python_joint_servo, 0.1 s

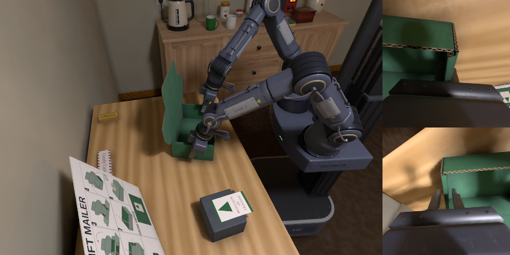R joints -17 39 7 96 -45 48 62, 523 -75 78, 28 -6 -96, 18 98 -1, 28. L joints -7 43 -4 90 -28 32 12, 594 167 32, 33 -6 -94, 18 98 0, 9. Torso joints 403. Base. Camera 627 787 758, -4 -73 -68, -100 6 -1
right.servo_j([-0.302, 0.673, 0.124, 1.683, -0.789, 0.836, 1.084])
right.gripper.move(0.028)
left.servo_j([-0.125, 0.742, -0.067, 1.566, -0.480, 0.560, 0.213])
left.gripper.move(0.009)
torso.move(0.403)
base.move(0.000, 0.000, 0.000)

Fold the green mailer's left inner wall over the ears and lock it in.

right.servo_j([-0.268, 0.659, 0.183, 1.603, -0.700, 0.962, 0.988])
left.servo_j([-0.118, 0.766, -0.072, 1.570, -0.483, 0.530, 0.215])
left.gripper.move(0.007)
